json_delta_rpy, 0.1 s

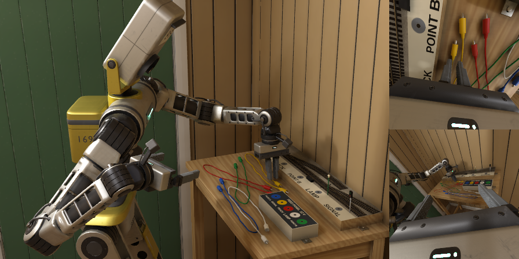R 223 -281 279, 55 82 -18, 81 -57 -14, 110. L 494 197 28, 6 -11 -99, -91 -41 -1, 13. Base. Camera 393 -1587 872, -9 93 -35, 100 8 -3

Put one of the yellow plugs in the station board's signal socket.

{"left": {"position": {"x": 2.8, "y": -1.7, "z": 5.3}, "rotation": {"roll": -6.7, "pitch": -3.4, "yaw": 0.8}}}
